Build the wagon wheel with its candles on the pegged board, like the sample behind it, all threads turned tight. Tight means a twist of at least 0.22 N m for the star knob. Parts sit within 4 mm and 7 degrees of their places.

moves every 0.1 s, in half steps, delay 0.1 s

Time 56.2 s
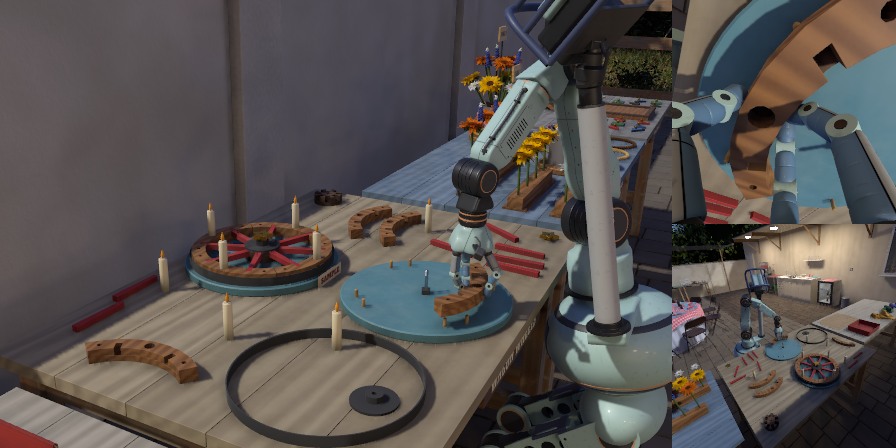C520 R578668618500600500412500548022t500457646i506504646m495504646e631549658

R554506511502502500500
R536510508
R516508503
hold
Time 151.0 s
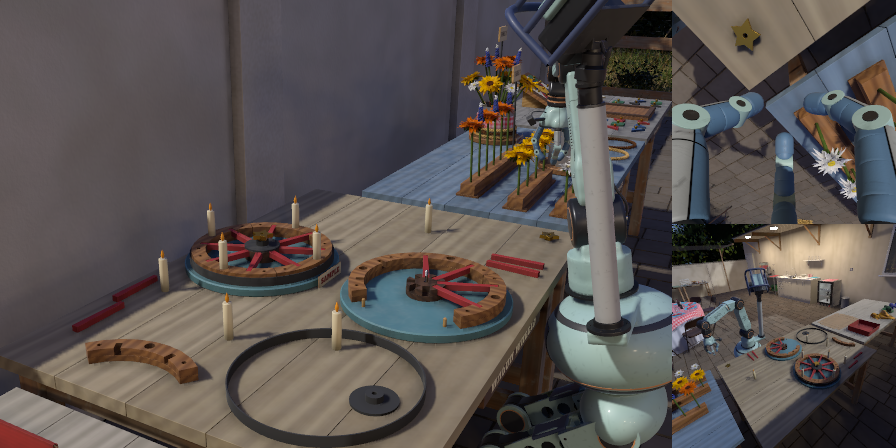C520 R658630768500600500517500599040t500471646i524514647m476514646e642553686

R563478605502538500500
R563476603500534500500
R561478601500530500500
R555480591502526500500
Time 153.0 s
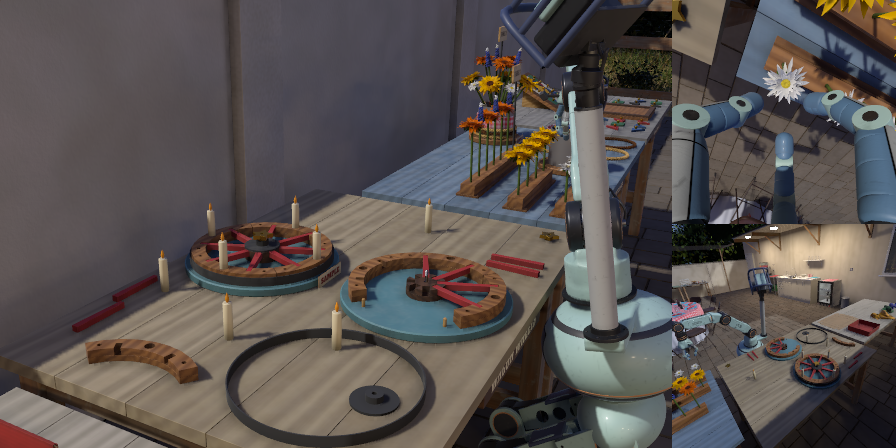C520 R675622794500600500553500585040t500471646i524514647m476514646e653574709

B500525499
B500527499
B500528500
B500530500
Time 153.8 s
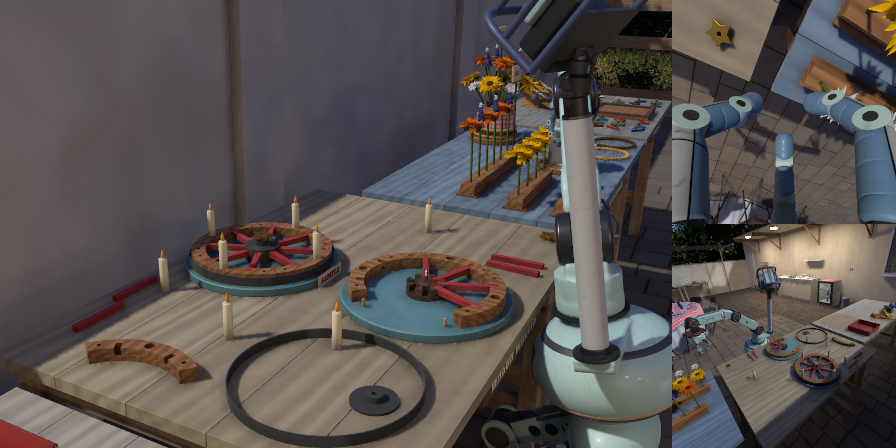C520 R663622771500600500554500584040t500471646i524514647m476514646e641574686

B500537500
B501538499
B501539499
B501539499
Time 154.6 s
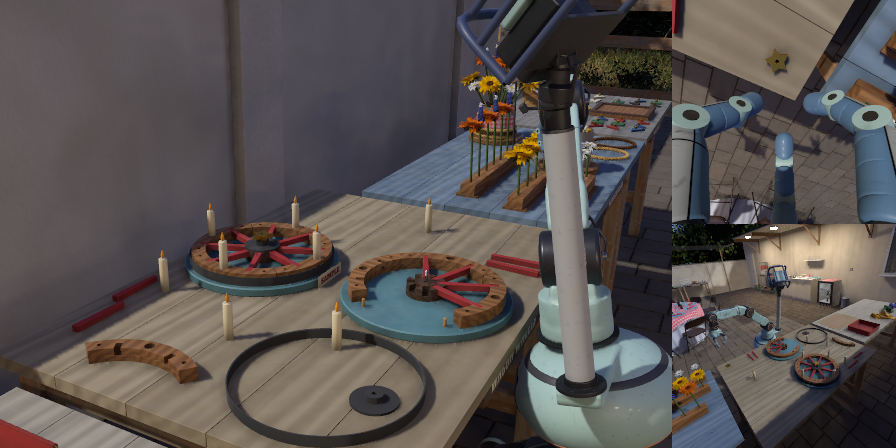C520 R647622741500600500554500584040t500471646i524514647m476514646e625574656

B501540500
B500540500
B500539499
B500538499
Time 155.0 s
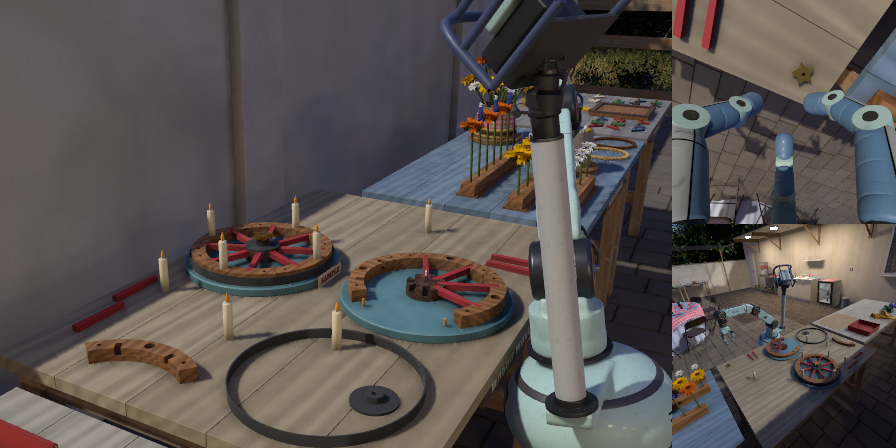C520 R639622726500600500554500584040t500471646i524514647m476514646e616574641

B501537499
B501536499
B501535499
B500534500
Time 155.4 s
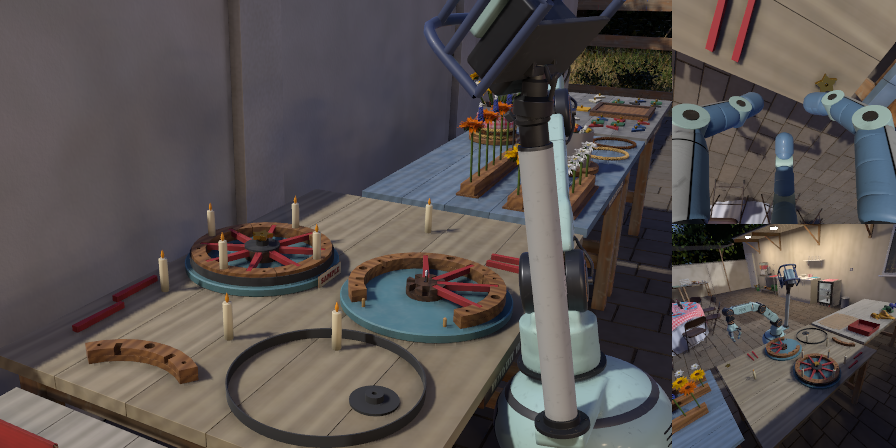C520 R631622712500600500554500584040t500471646i524514647m476514646e609574628

B500532500
B500531499
B500529499
B500527500
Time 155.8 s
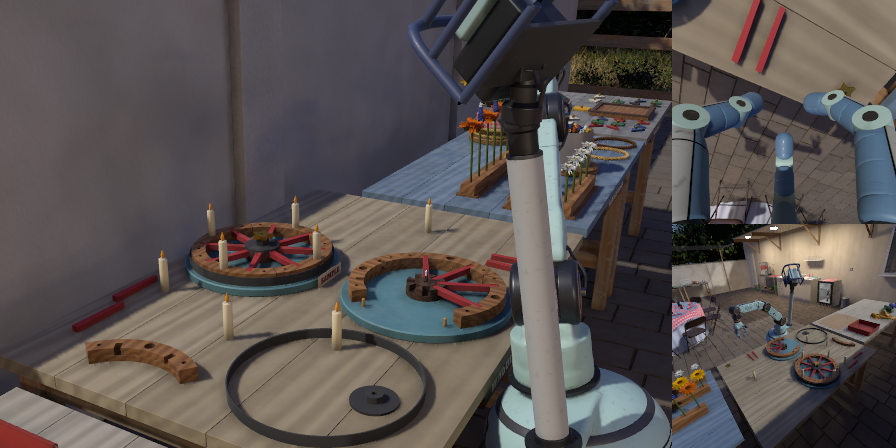C520 R625622700500600500555500584040t500471646i524514647m476514646e602574616

B501525500
B501523499
B500521499
B500519500
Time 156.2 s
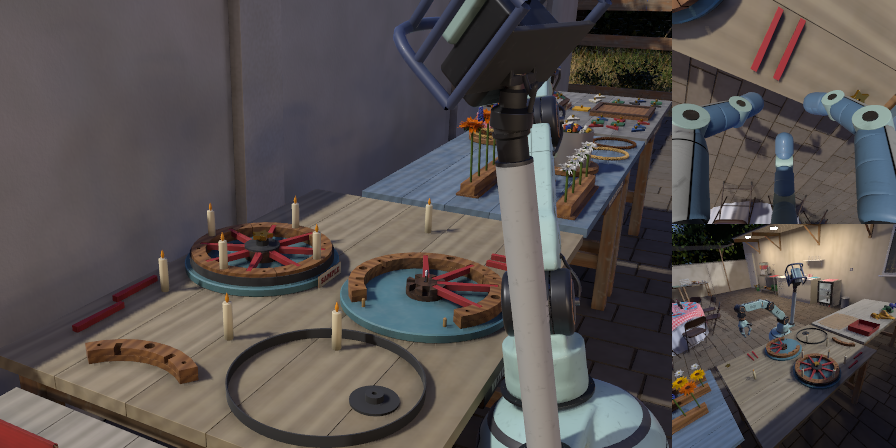C520 R620622691500600500555500584040t500471646i524514647m476514646e597574607

B500516500
B500513500
B500511500
B500509500
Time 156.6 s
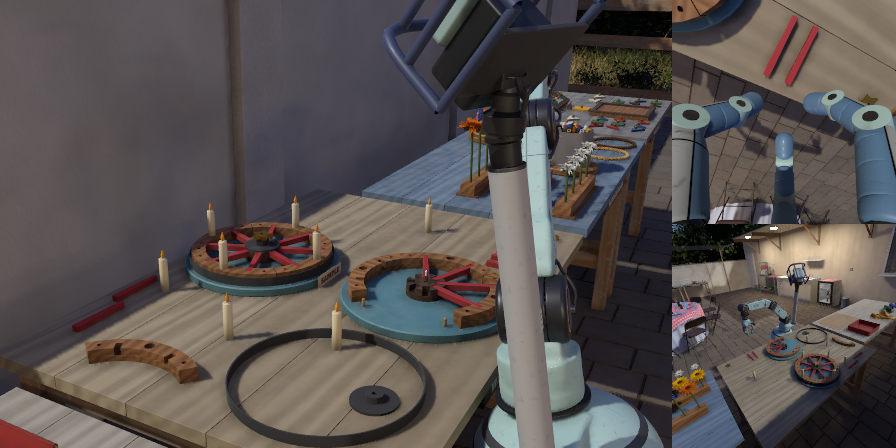C520 R616622685500600500555500584040t500471646i524514647m476514646e594574602

B500506500
B500503500
R502502502
hold
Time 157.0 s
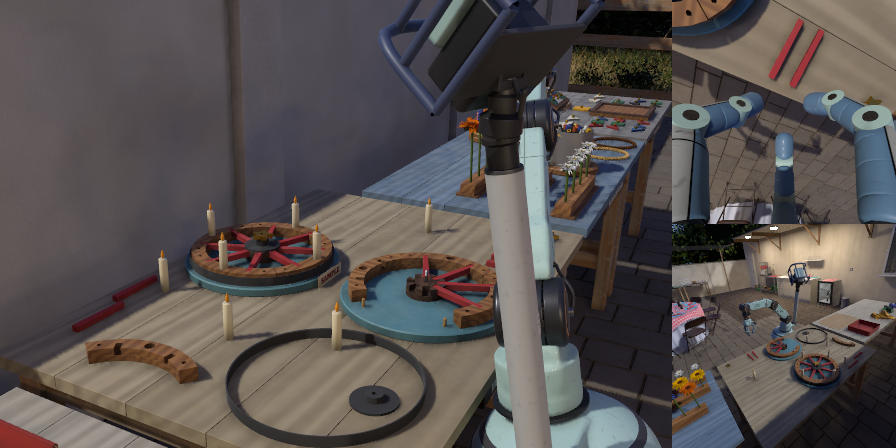C520 R615622683500600500555500584040t500471646i524514647m476514646e593574600

hold
R498528504
R497558510
R497588510500498500500
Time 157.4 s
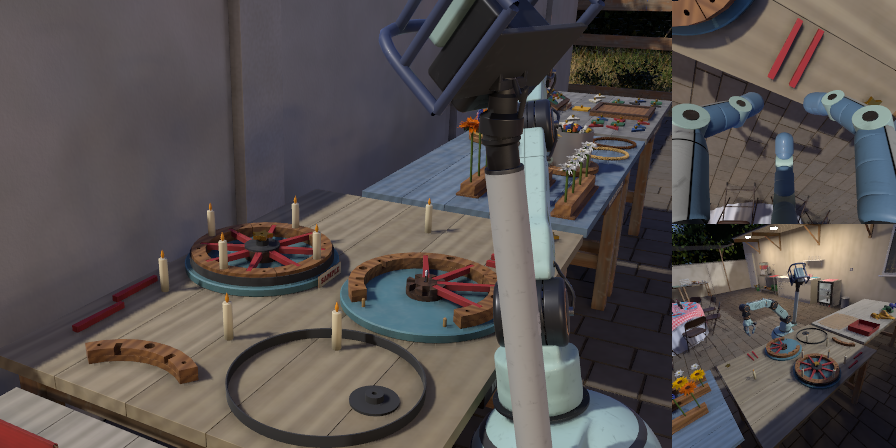C520 R615626684500600500555500584040t500471646i524514647m476514646e593575600

R498608508
R498620504500498500500
R500622502
R502620500
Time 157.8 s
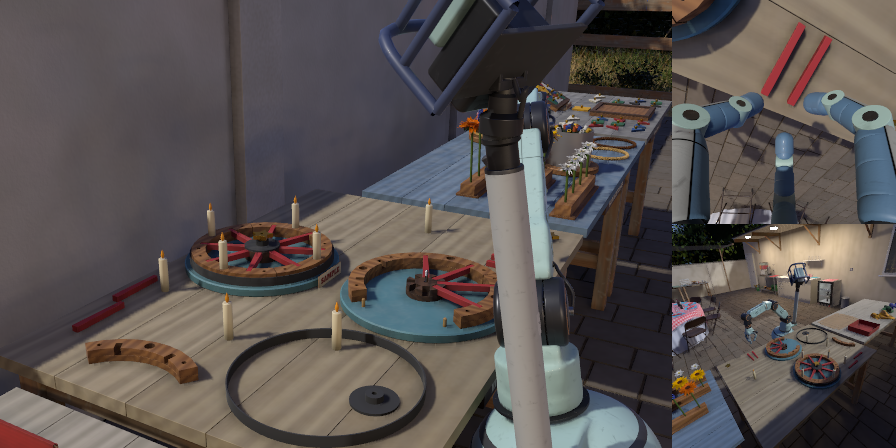C520 R615650685500600500554500584040t500471646i524514647m476514646e591577602

R500616500
R500596500
R500570500
R500540500
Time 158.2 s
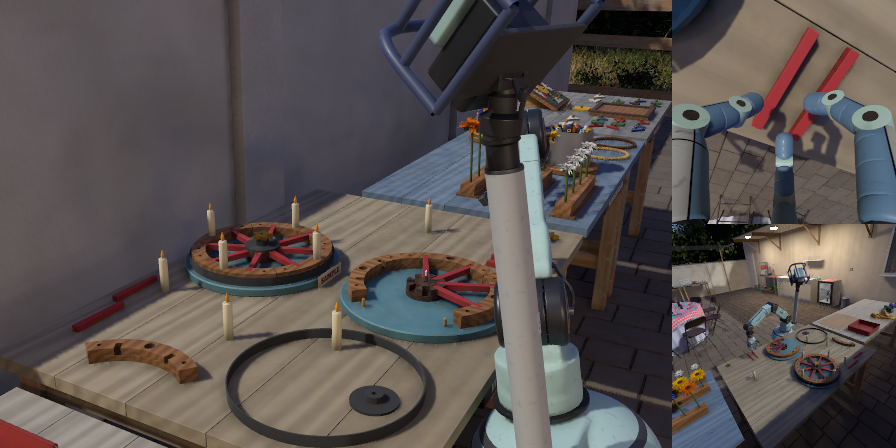C520 R615673685500600500553500585040t500471646i524514647m476514646e592581607

hold
hold
hold
hold
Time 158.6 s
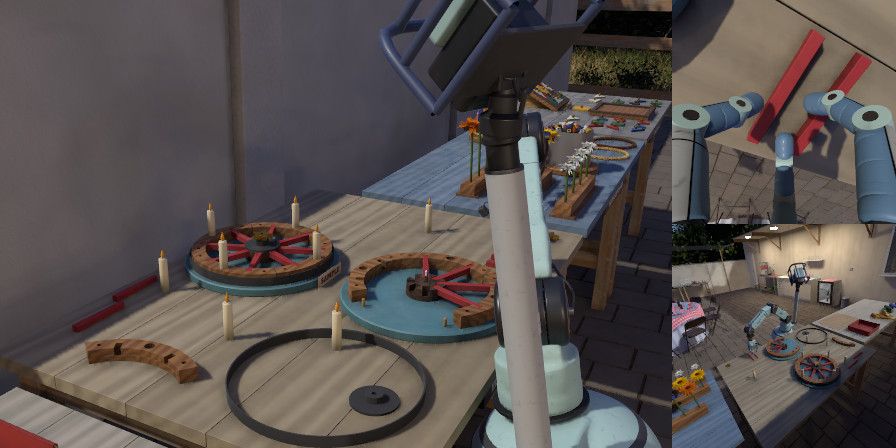C520 R615676685500600500553500585040t500471646i524514647m476514646e592582607

R498518498
R498534496500498500500
R498536498
R500528500
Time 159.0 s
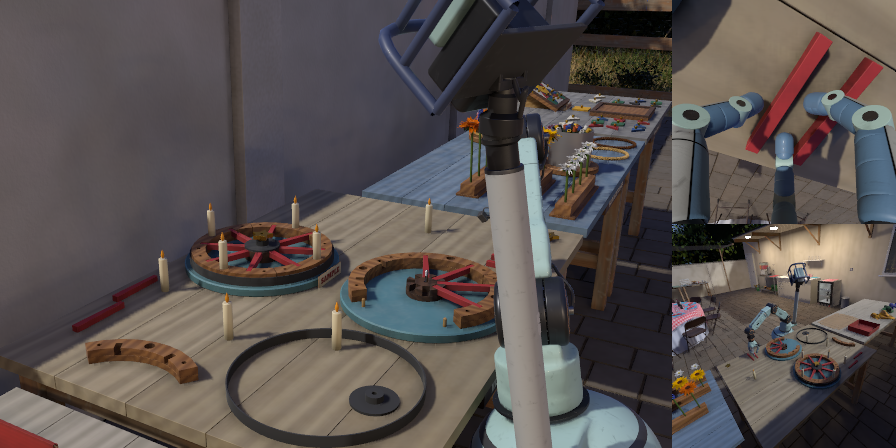C520 R615681685500600500553500585040t500471646i524514647m476514646e592583608

R500516500
hold
hold
Rt500504500i496497500m504497500
hold
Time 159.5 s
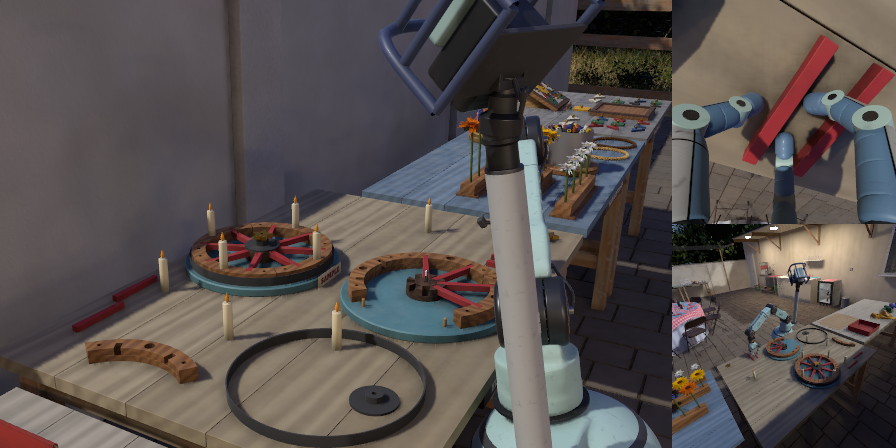C520 R615683685500600500553500585039t500472646i523514647m477514646e592584609

Ri496497500
Rt500504501i495498500m504498500
Ri495498500m504498500
Rt500504500i495498500m504498500
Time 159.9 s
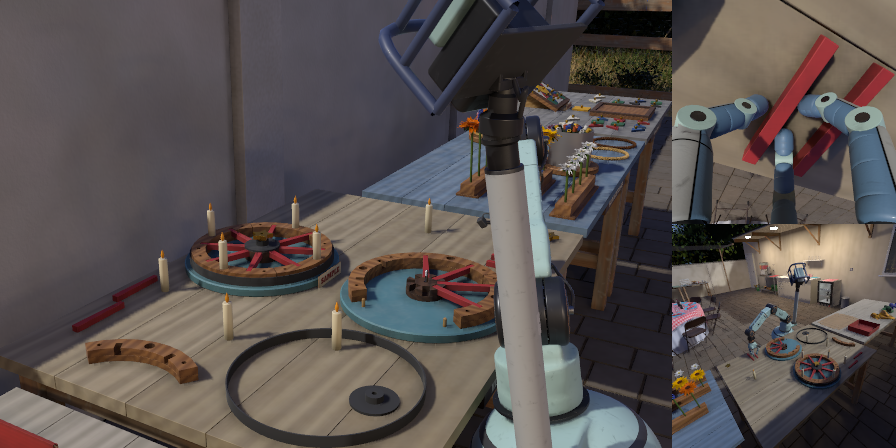C520 R615683685500600500553500585027t500477647i518511647m482511646e592584609

Rt500505500i495497500m504498500
Rt500506500i496497500m504498500
Rt500505500i495497500m504497500
Rt500500499i500499500m504497500
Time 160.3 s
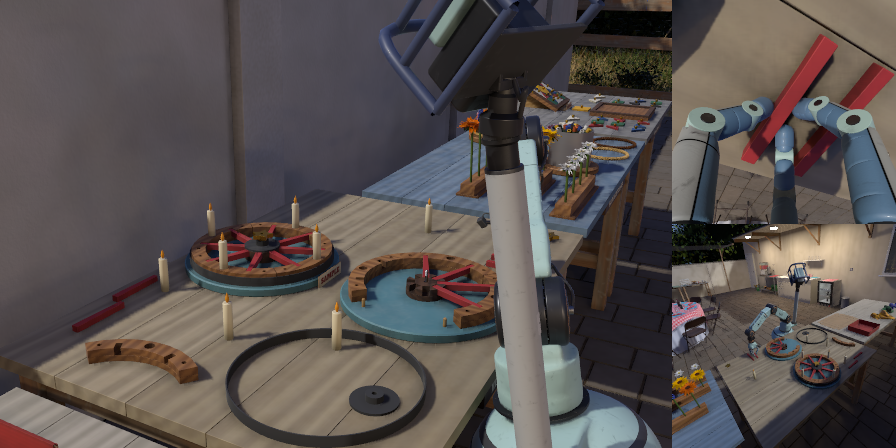C520 R615683685500600500553500585019t500481647i514509647m485509647e592584609

Rt500499499m504497500
Rm505496499
Rm505496499
Rm505496500
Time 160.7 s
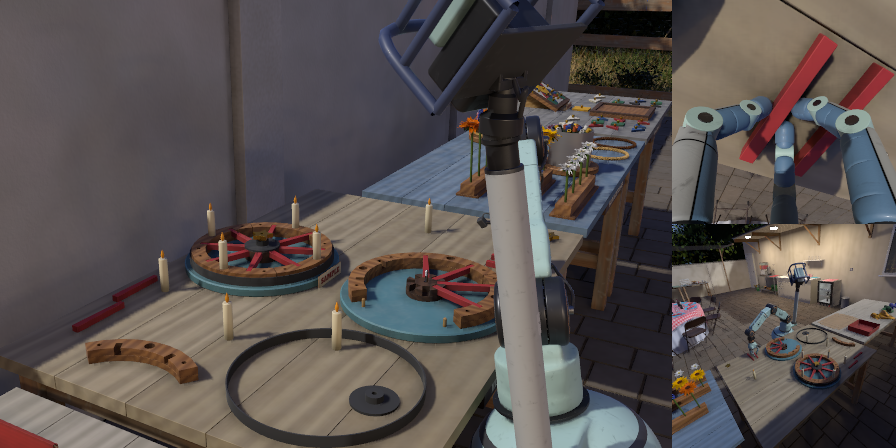C520 R615683685500600500553500585017t500479647i514508647m489507647e592584609

Rt500503499i497498499m502498499
Rt500507497i493496496m505496496
Rt500510496i489494494m508494493
Rt500510496i490494495m509493494
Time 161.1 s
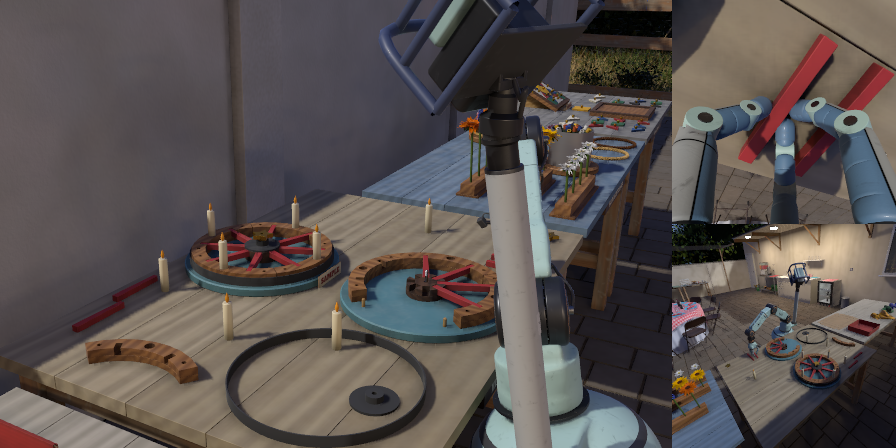C520 R615683685500600500553500585011t500480646i509506645m493506645e592584609

R500496500t500510496i495495497m506493495
R498472498i498495498m505492496
R492446496500502500500m504492496
R463432484500504502500t500509496
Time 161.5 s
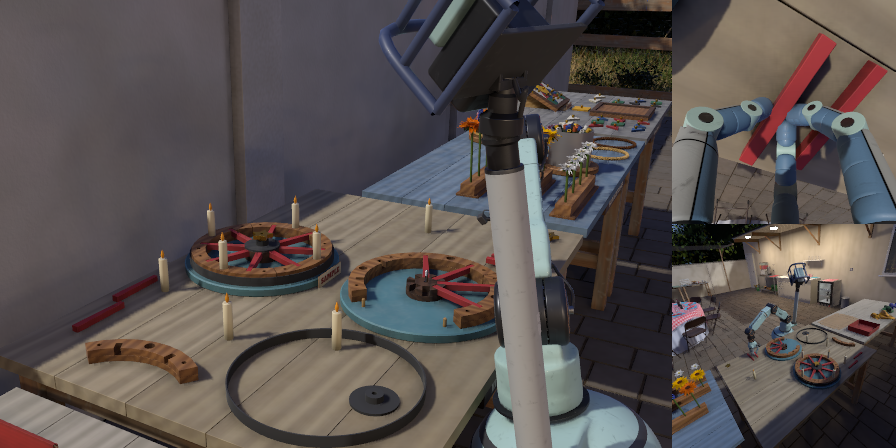C520 R614677684500600500553500585009t500481646i508506644m494506645e591581607

R429432472500508504500
R406446465498512504500
R394466460498514504500i499494499m503491497
R388480458498514506500
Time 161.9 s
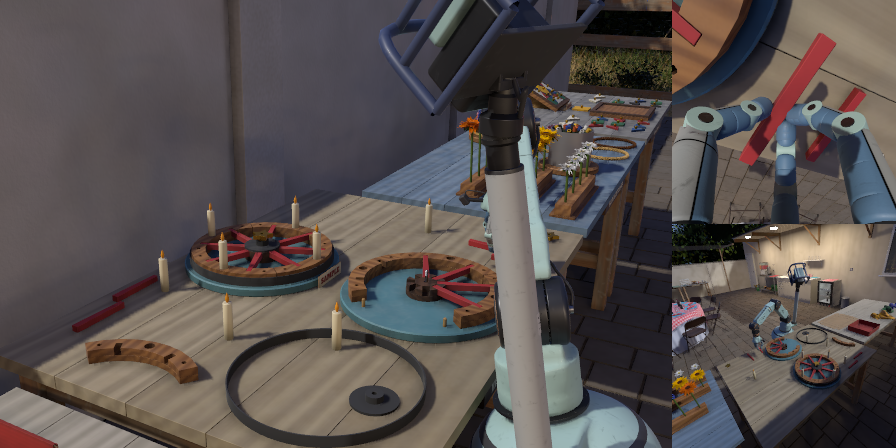C520 R595666677498600500560501580009t500480646i508506644m494506645e581572597

R384484456498514506500
R382488456498516506500
R384490456498516506500
R386490456498516506500t500511495i500495498m502491496
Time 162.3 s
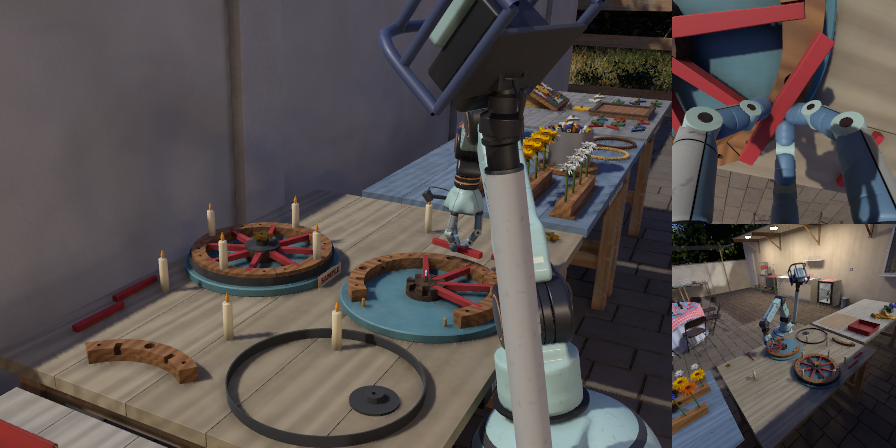C520 R570663667494600500568504573009t500480647i508505645m494505645e571565588

R386492456498514506500
R388496458498512506500
R394502460498510506500
R423522472498508504500
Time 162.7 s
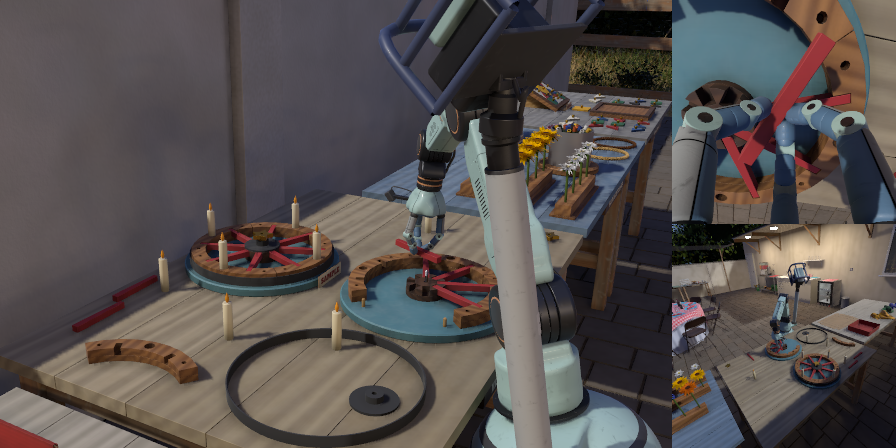C520 R546662658491600499575508566009t500480646i508505644m494505645e564562581

R457536484i501494499m501491497
R482528493500502502500
hold
hold
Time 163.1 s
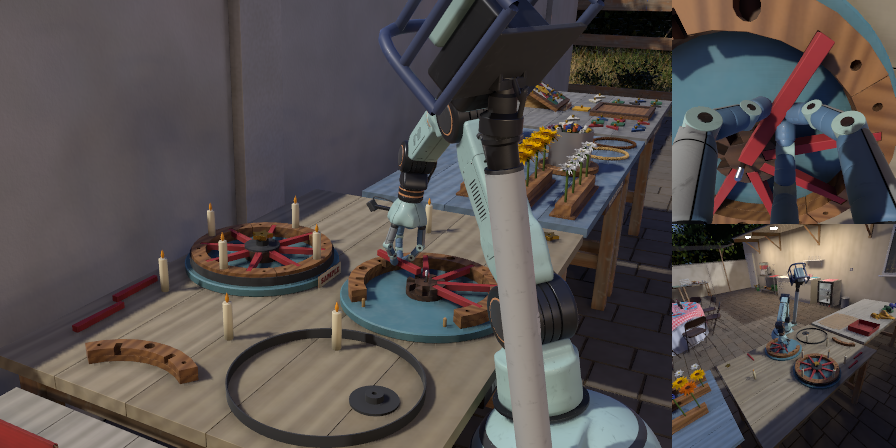C520 R540667656490599499576508564009t500480647i508505644m494505645e562563581

R502500502
hold
R500504504500500502500
R500508506500502502500
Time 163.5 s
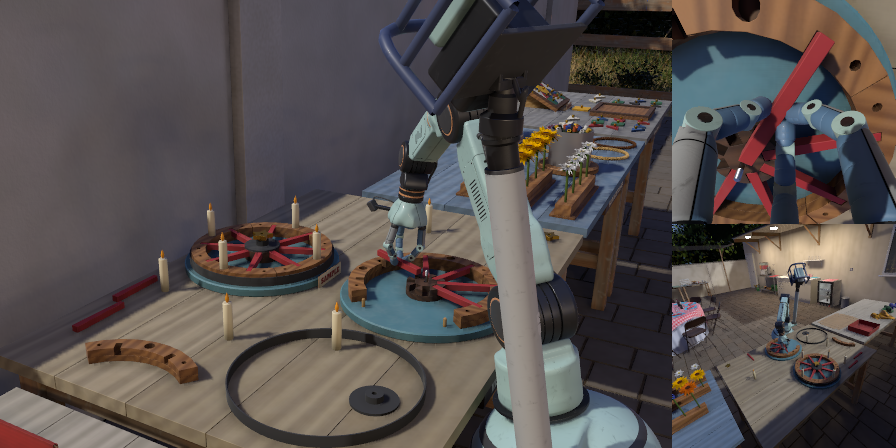C520 R540668656489599499576509564009t500480647i508505644m494505645e562563582

R500510504
R498510500
R500508500
R502506502
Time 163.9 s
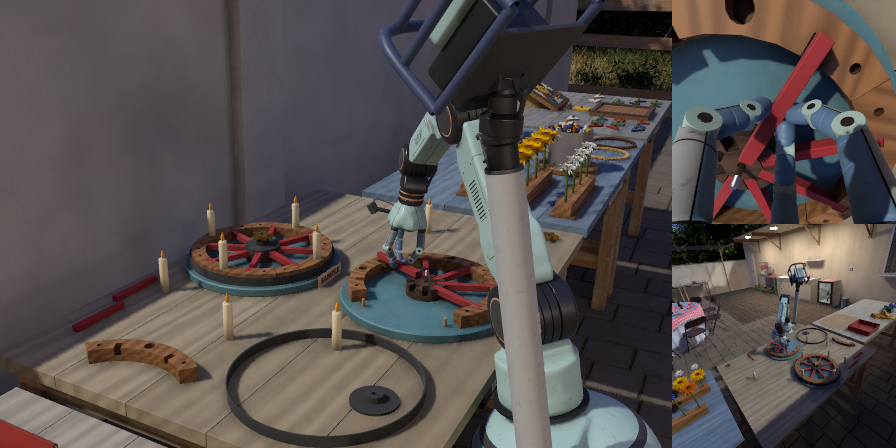C520 R540670657489599499577509563009t500480647i508505644m494505645e561564583

R504504502
R504504500
R504506498
R504508498
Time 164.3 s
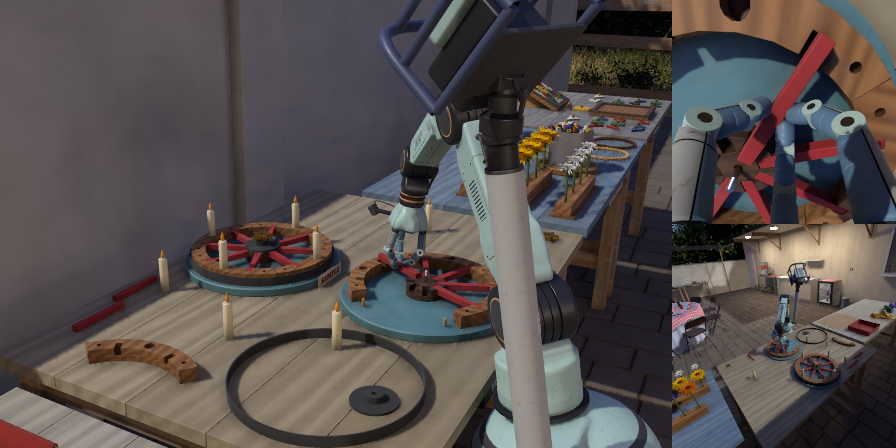C520 R540671657489599499577509563009t500480647i508505644m494505645e562565583

R502506498
R498506496
R496506496
R496506498
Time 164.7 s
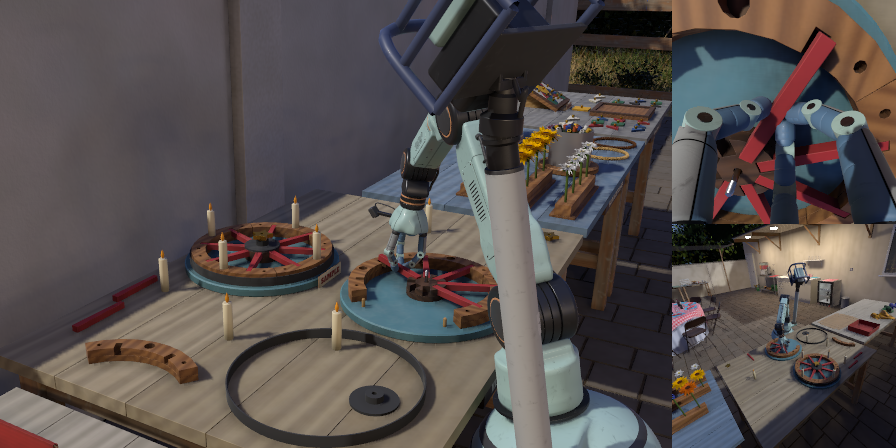C520 R540672656489599499577509563009t500480647i509505644m494505645e561565583

R498508500496500498500
R498510502492500496500
R498510504492500494500
R500508504494500494500
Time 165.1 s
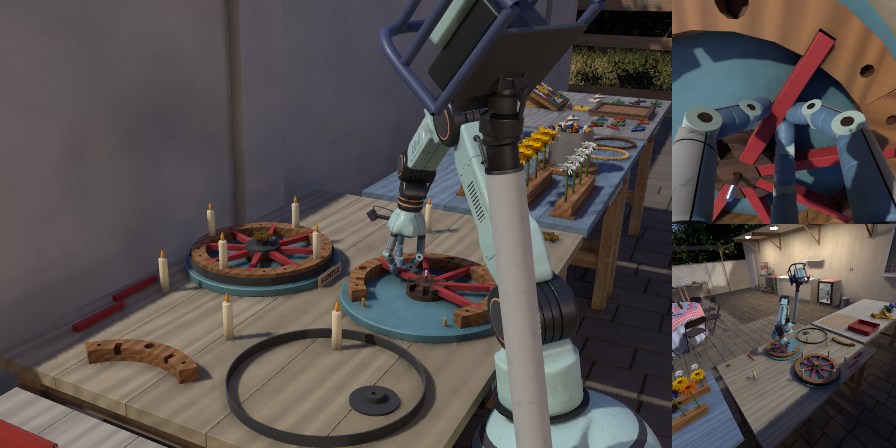C520 R540674657492600495577510563010t500480647i509505644m494505645e560567586

hold
R500502500498500500500
hold
hold
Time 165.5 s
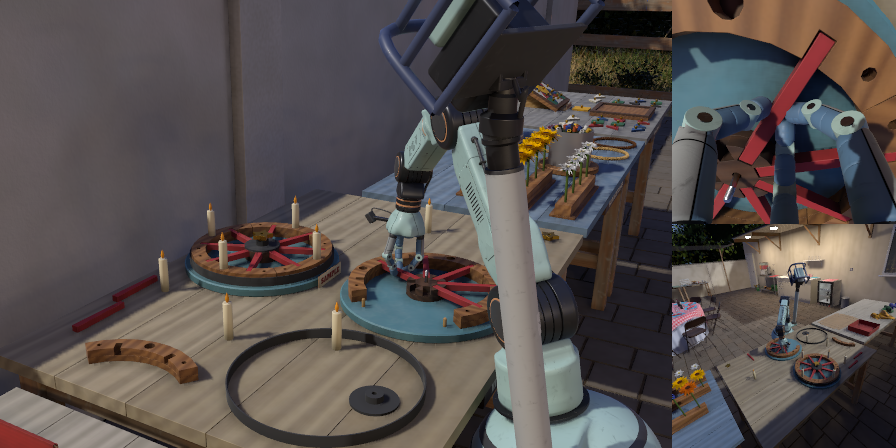C520 R540675657493600493577510563010t500480647i509505644m494505645e560568587

Rt500507497i500497500m501496499
R498500500t500501500i500499500m500499500
Rt500498500i502501500m498501500
R498500498t500496500i504502500m496502500
Rt500493499i511506500m489506500
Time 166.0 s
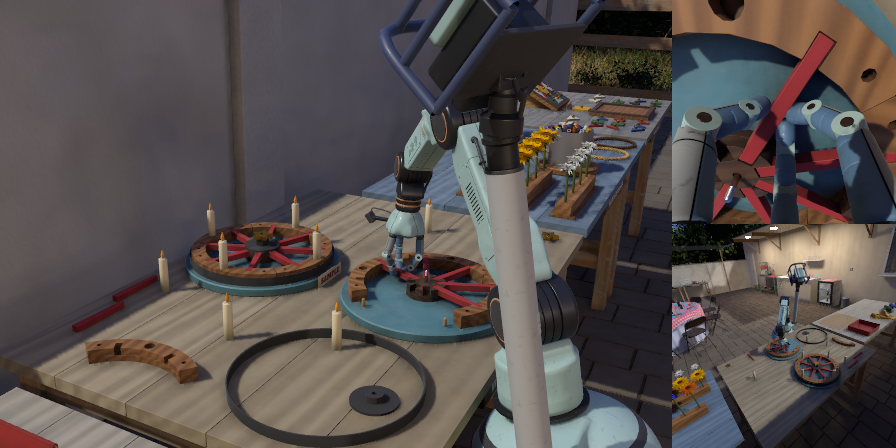C520 R540675657493600493577510563012t500478647i509506645m493506645e560568587

R498500498t500490499i516509501m482509501
Rt500496500i513507502m484508501
Rt500500501m491504501
R498500500t500503500i502501501m497501501
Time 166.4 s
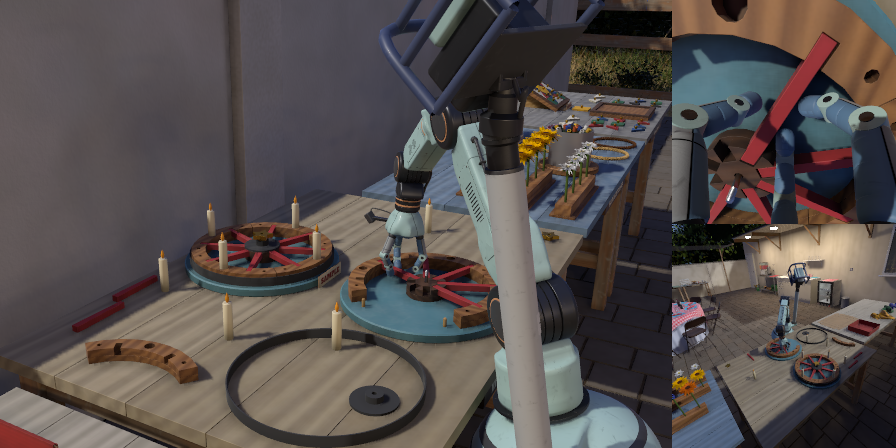C520 R540675656493600493577510563038t500469646i522513645m479513645e560568587

R498496500
R504474502
R518454507500498500500
R549456523502494498500
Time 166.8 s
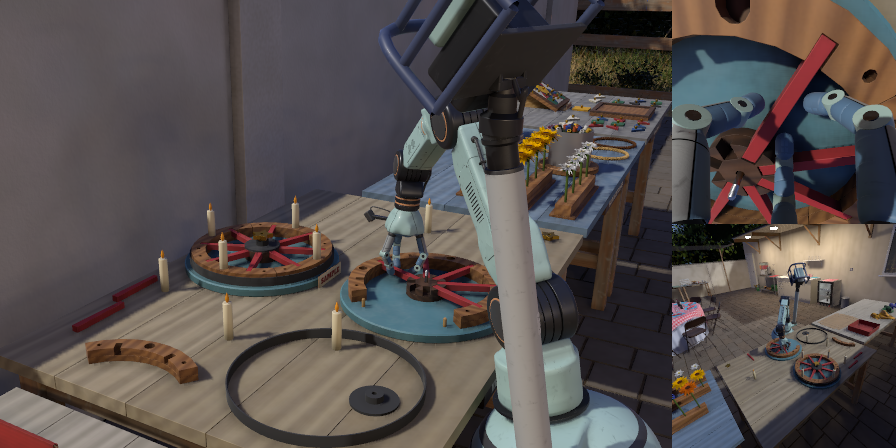C520 R540671657493600493577510563040t500473646i524514646m476514646e561566585

R580468540502490498500
R597484551502488498500
R605494554502488498500
R607500554504486498500
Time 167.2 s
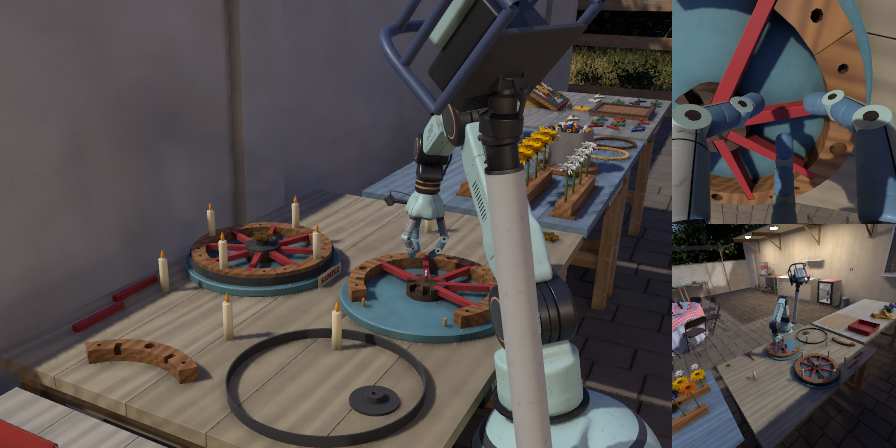C520 R557665666494600495572508569040t500473646i524514646m476514646e568568590

R607502554504484498500
R603504554504482496500
R603504554504482496500
R605504554504482496500
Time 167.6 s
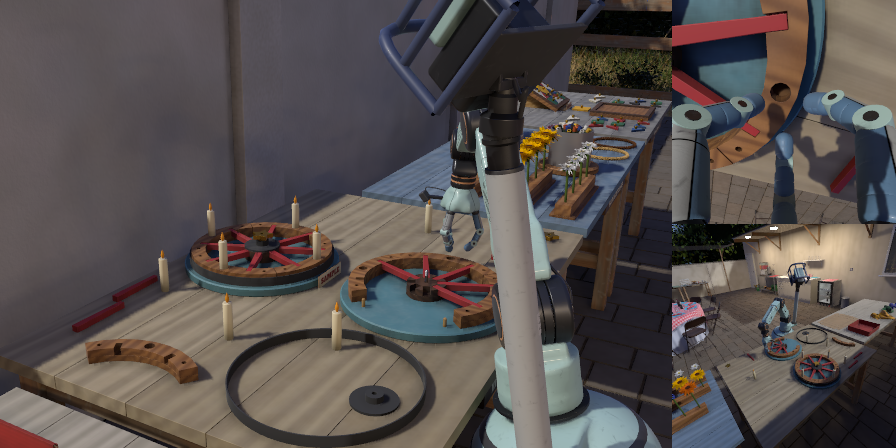C520 R578665676496600496565506576040t500473646i524514646m476514646e575572597

R607502554504484496500
R605504554504484496500
R603506552504486496500
R601516551504488496500
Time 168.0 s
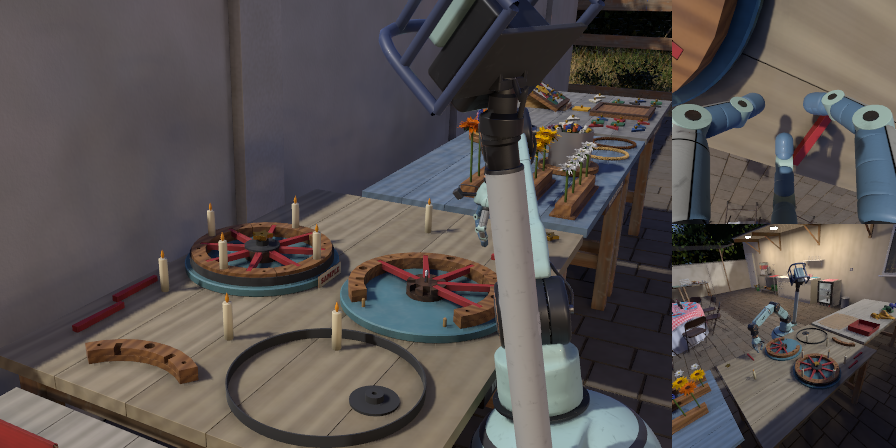C520 R601666688498600498554503584040t500473646i524514646m476514646e586581606

R592528547502490498500
R560544531502492498500
R529550516
R508530504
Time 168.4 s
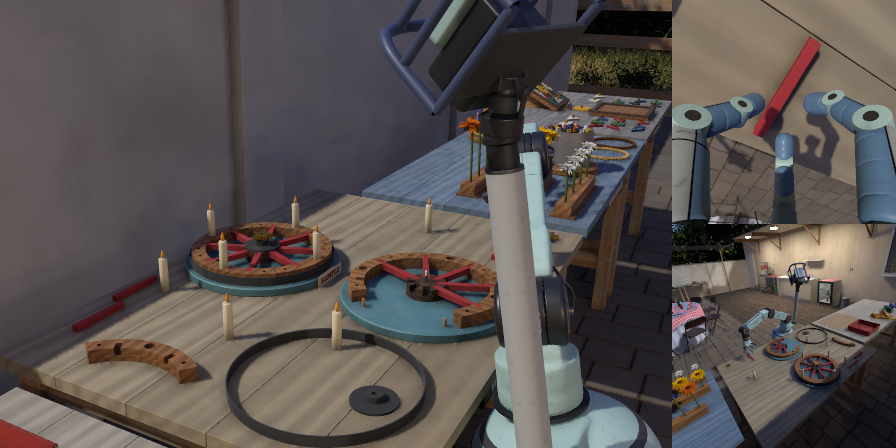C520 R620674697499600499547501588040t500473646i524514646m476514646e598595615

R502510500
hold
hold
R498514498
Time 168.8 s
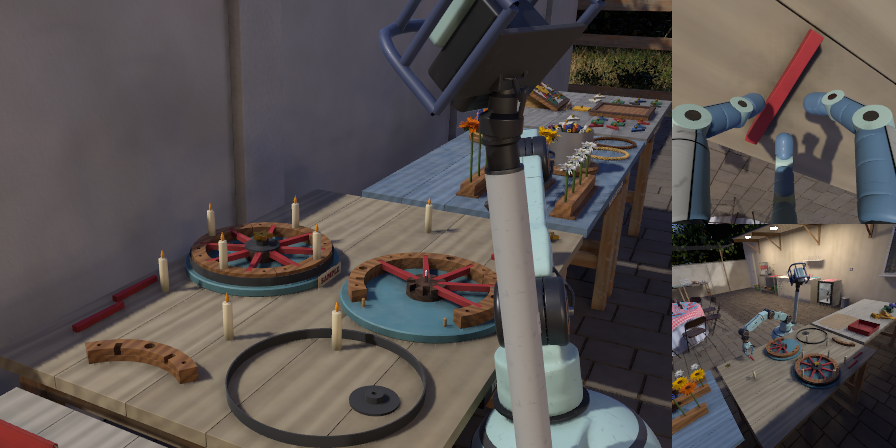C520 R621676698500600500547500588040t500473646i524514646m476514646e598596615

R496528496
R496534496500498500500
R500534498
R500522500
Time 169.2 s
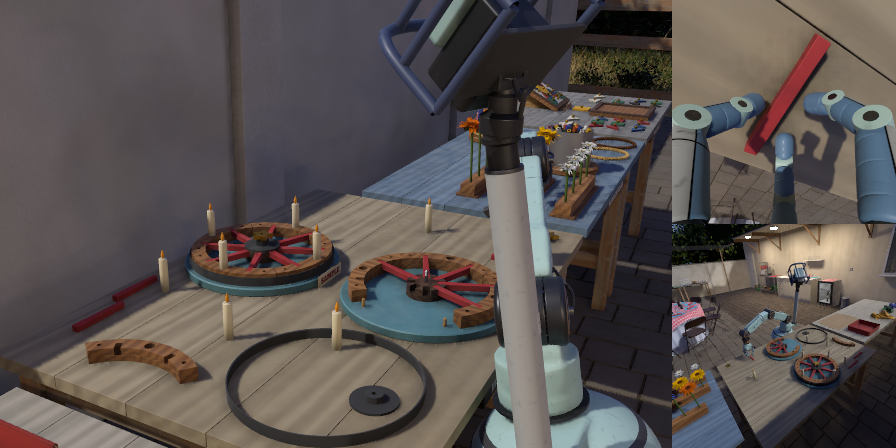C520 R620682697500600500547500588040t500473646i524514646m476514646e597597616

hold
hold
hold
Rt500504500i496498500m504497500
hold
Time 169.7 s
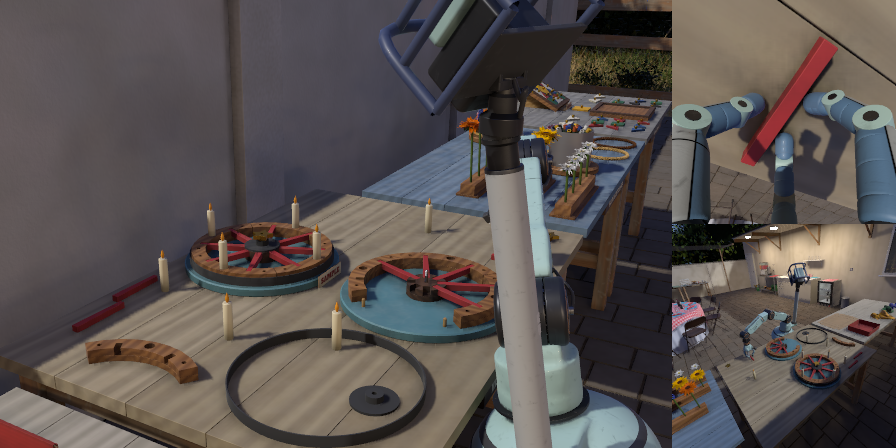C520 R620684697500600500547500588039t500473646i524514646m476514646e597597616

Ri496498500
Rt500504500i496498500m504498500
Rt500504500i496498500m504498500
Ri496498500m504498500
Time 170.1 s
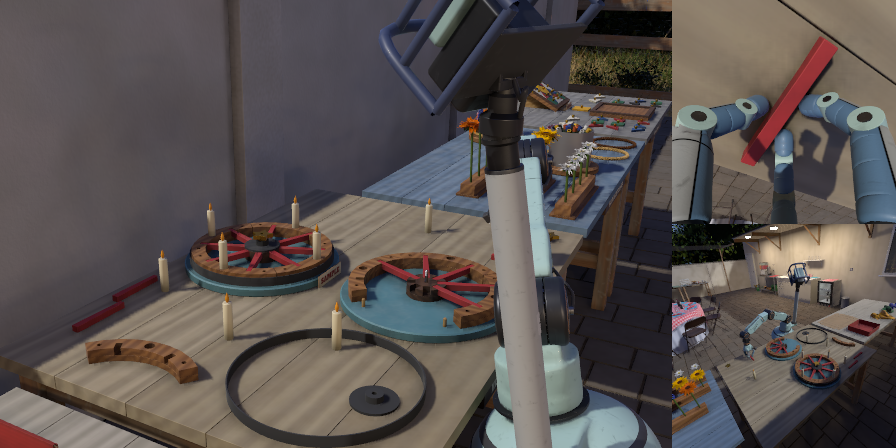C520 R620684697500600500547500588030t500477646i520512646m480512646e597597616

Rt500504500i496498500m504498500
Rt500504500i496498500m504497500
Ri496497500m504497500
Rt500499500i500499500m504497500
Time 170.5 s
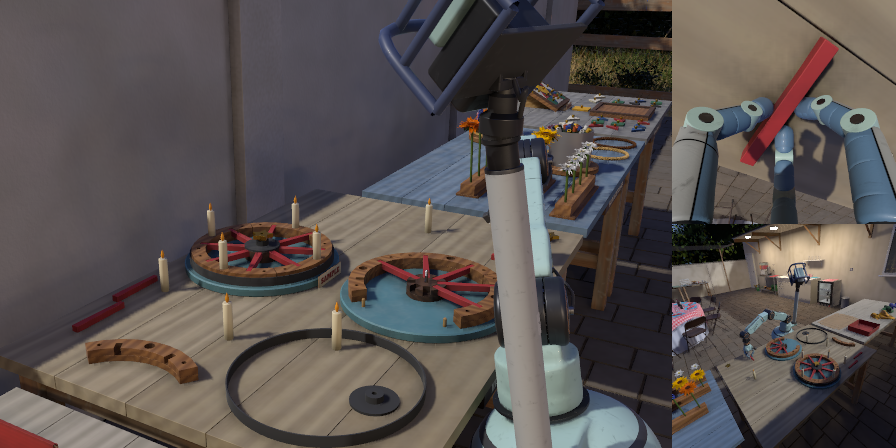C520 R620684697500600500547500588020t500482647i515509647m484509647e597597616

Ri501500500m505497500
Rt500501499i499499499m501499499
Rt500506498i495496497m504497497
Rt500510497i490494496m507495496
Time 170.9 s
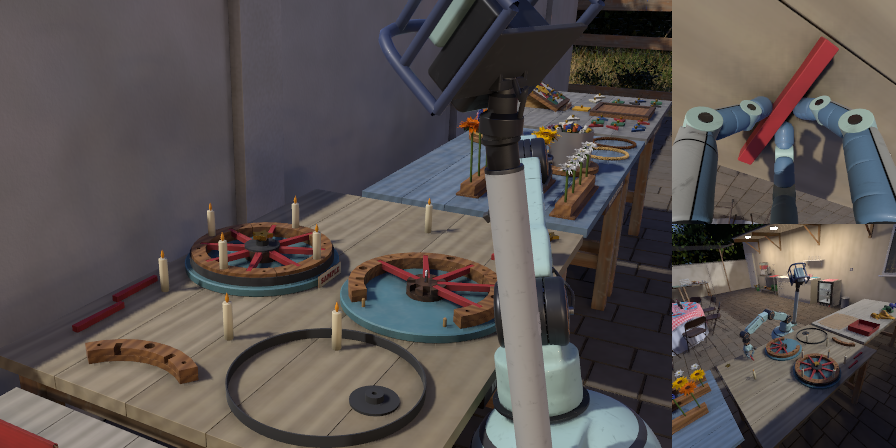C520 R620684697500600500547500588019t500480647i515509646m487508647e597597616

Rt500511496i489493495m509494495
Ri492494496m508493495
R500486500t500509496m506494496
R496460498m504494497
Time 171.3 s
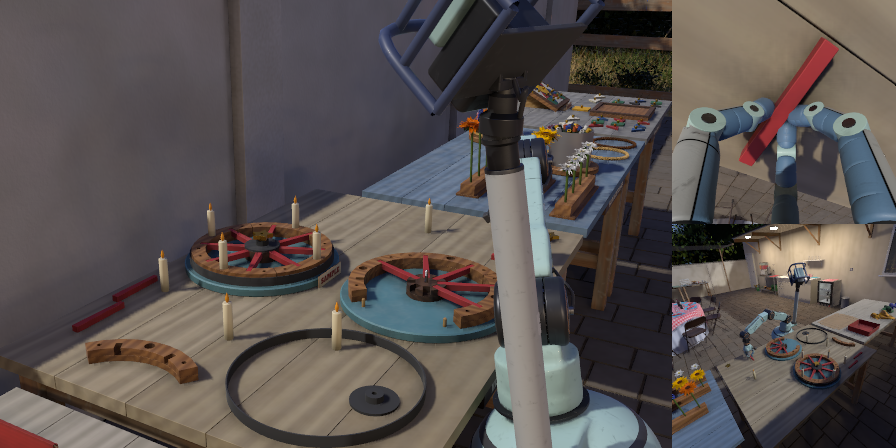C520 R620683697500600500547500588010t500482647i507507644m493507644e597597616

R477442487500496500500m503494497
R446436467498494502500
R419448450498492502500i498493497m503493497
R403462441498488502500
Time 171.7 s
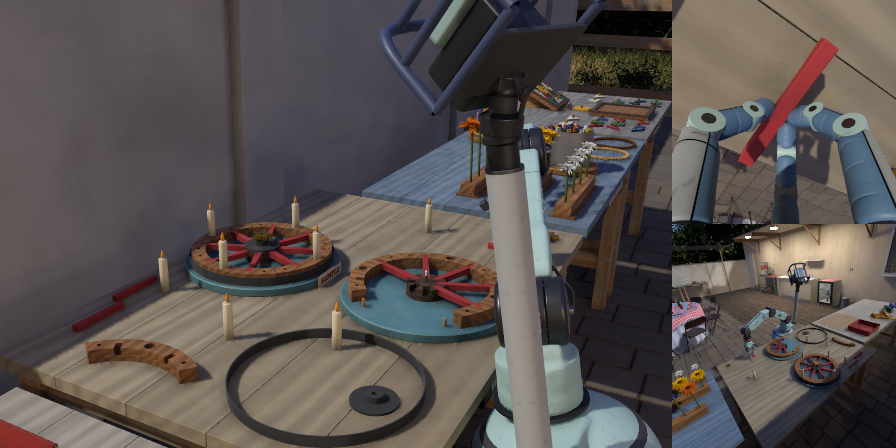C520 R615673694499600500545501589010t500482647i507507644m493507644e594589612

R397476436496486502500
R397484436496488504500i496495497m505494497
R395488436496486504500
R397488436496486504500
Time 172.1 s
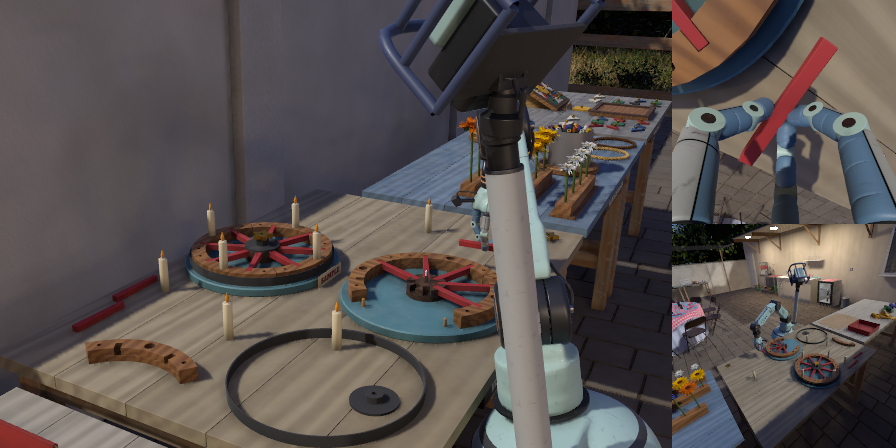C520 R593667680498600498536503593010t500482647i507507644m493507644e581574600

R397488436496486504500
R395488436496484504500
R395488436496484504500
R397488436496486504500
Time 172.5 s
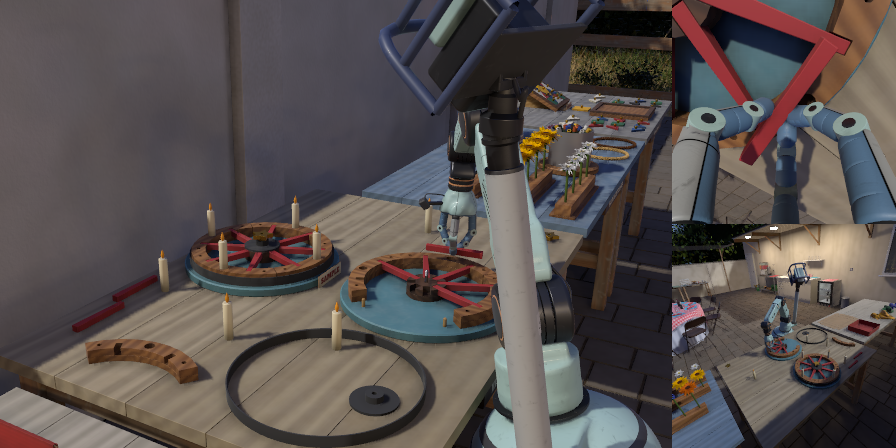C520 R568664664496600495524505597009t500482647i507507644m493507644e569565586

R397490436498486504500
R397490436498486504500
R399492439498488504500
R399500439496490504500
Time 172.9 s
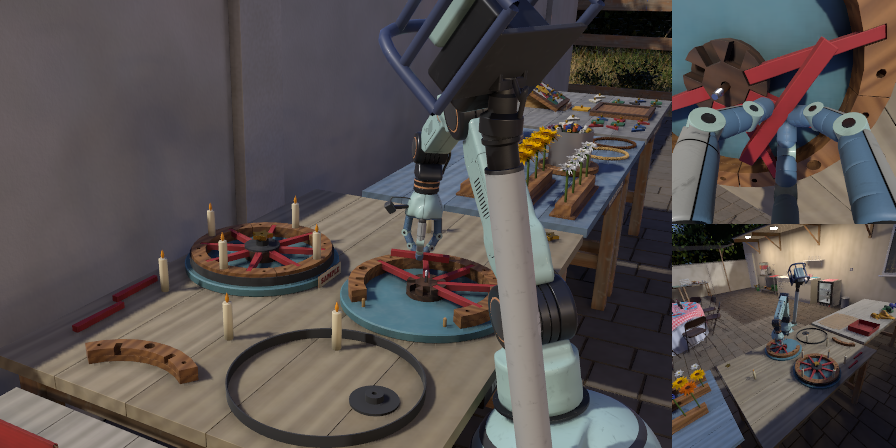C520 R545662650495600494514507599009t500482647i507507644m493507644e562560576

R419518450496494504500
R450538469498496504500
R479538487
R494520498
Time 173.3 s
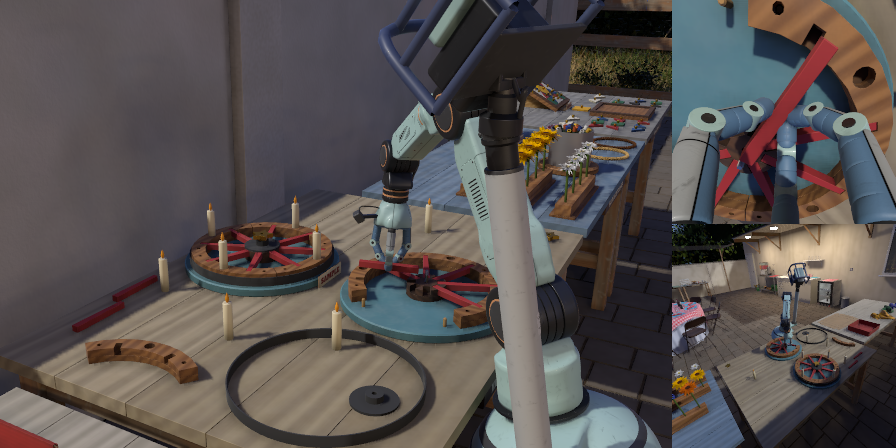C520 R531666641494599492509509599009t500482647i507507644m493507644e559560574

hold
hold
hold
R500500500
R498502500500498500500
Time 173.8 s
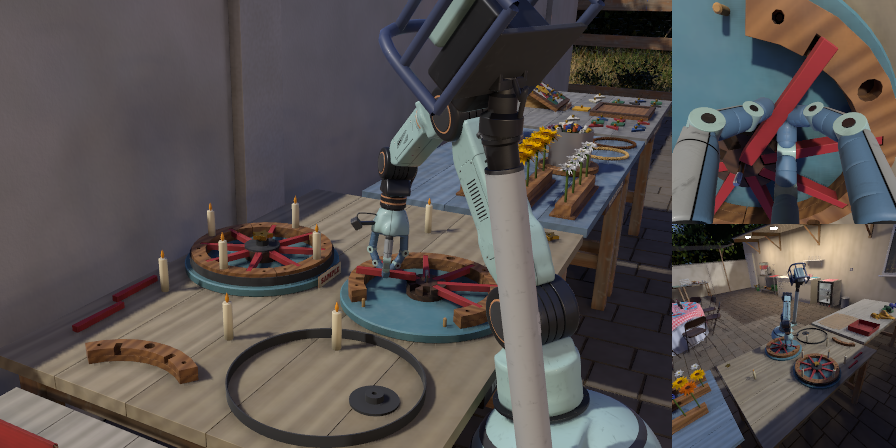C520 R530668641493599492509509599009t500482647i507507644m493507644e558561575

R496504500500496500500
R498506500
R500508500500498500500
R500508500
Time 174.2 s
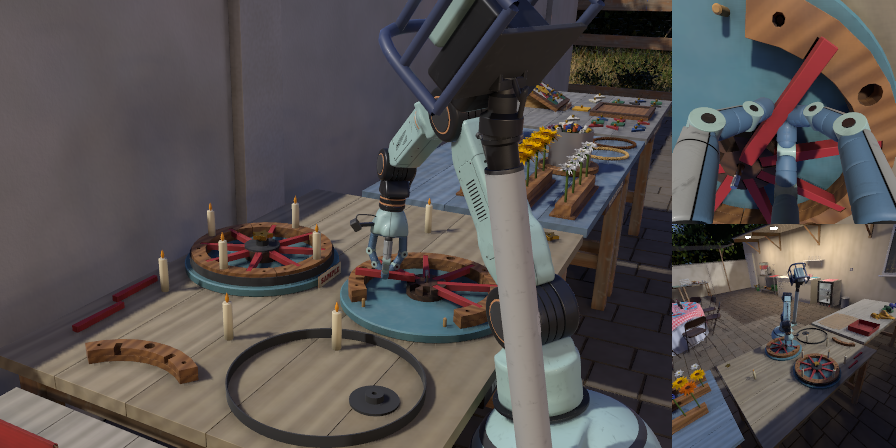C520 R529670641493599491507509599009t500482647i507507644m493507644e558561576

R500506502
R500506504
R502504504
R504504502
